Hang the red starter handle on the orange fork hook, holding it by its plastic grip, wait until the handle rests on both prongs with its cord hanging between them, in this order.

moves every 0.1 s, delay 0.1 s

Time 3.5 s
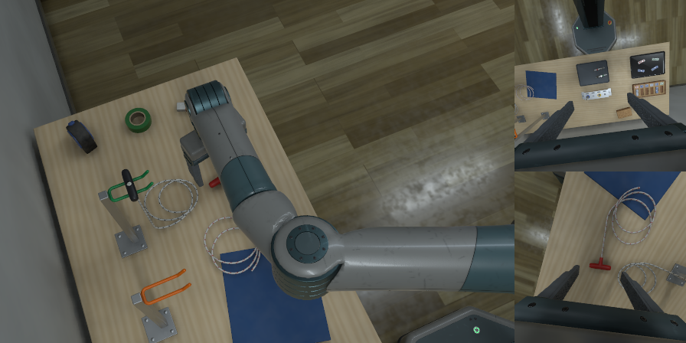C565 R473761379500600500419500441099e515681305 L541667209500600500539500408128e598614147

hold
hold
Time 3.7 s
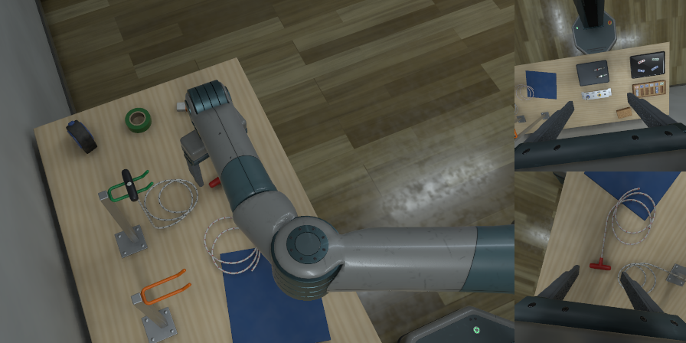C565 R473760379500600500419500441099e515681305 L541667209500600500539500408128e598614147

hold
R501503500500500500497
R501508500500500500493
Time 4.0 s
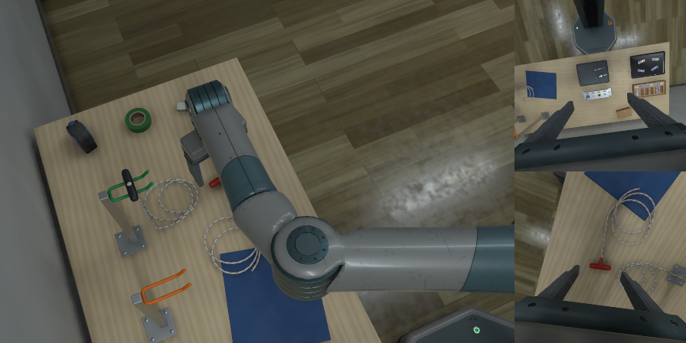C565 R473760379500600500419500441099e515681305 L541667209500600500539500408128e598614147

R501518501
R501526501500500500496
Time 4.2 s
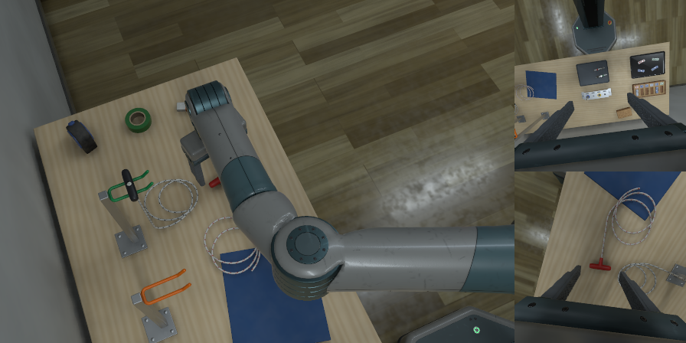C565 R473761379500600500419500441092e515682305 L541667209500600500539500408128e598614147

R501529501
R501528500
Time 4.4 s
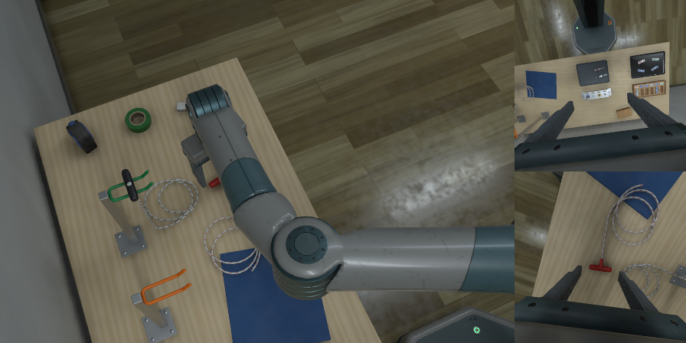C565 R473764379500600500419500442088e515684306 L541667209500600500539500408128e598614147

R502523500
R502516500
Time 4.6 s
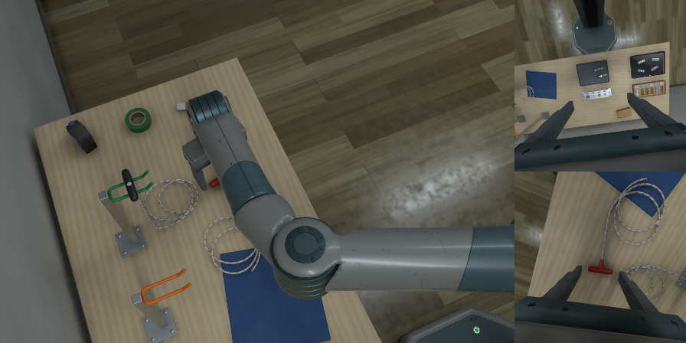C565 R473770379500600500419500441088e515687306 L541667209500600500539500408128e598614147

hold
R501503499500500500497
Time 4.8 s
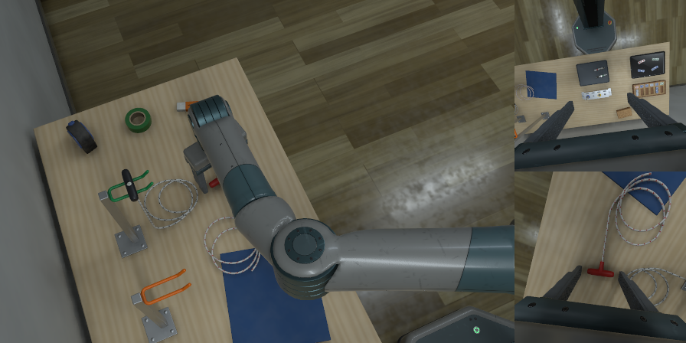C565 R473773379500600500419500441088e515689307 L541667209500600500539500408128e598614147

R501500499
R501499499500500500460
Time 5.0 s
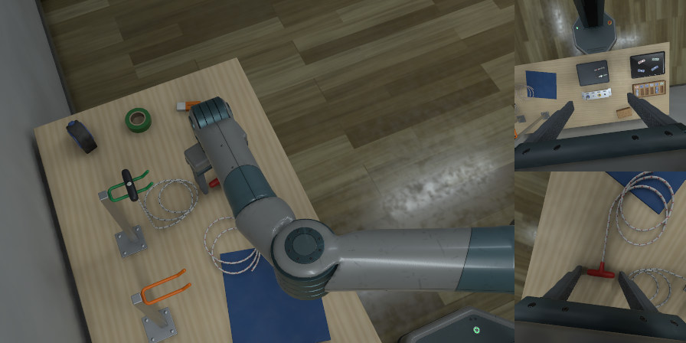C565 R473774379500600500419500442088e515690307 L541667209500600500539500408128e598614147

R501499500500500500460
R501498500500500500460
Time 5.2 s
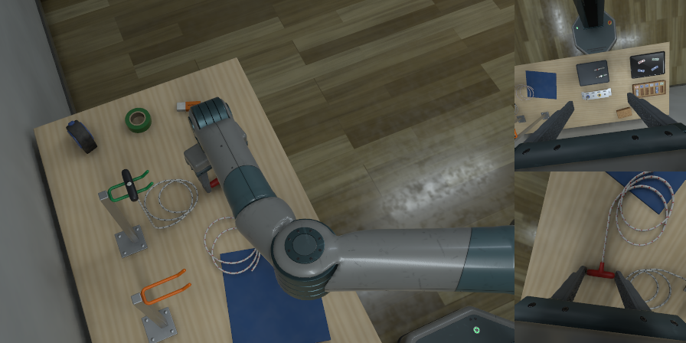C565 R473775379500600500419500441065e515690307 L541667209500600500539500408128e598614147

R501498500500500500490
R501498500500500500490
R502498499500500501490
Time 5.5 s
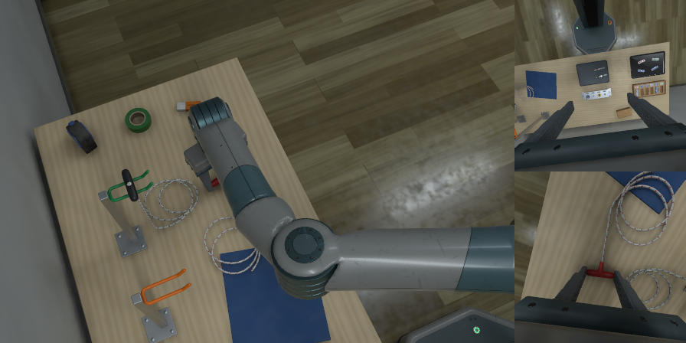C565 R473775379500600500419500441064e515690307 L541667209500600500539500408128e598614147

hold
hold
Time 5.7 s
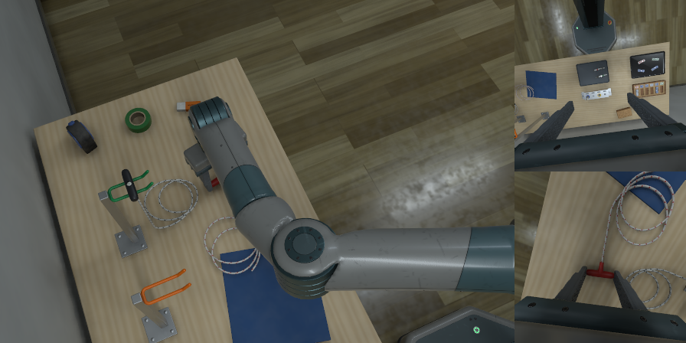C565 R473775379500600500419500442064e515690307 L541667209500600500539500408128e598614147

hold
R501499500
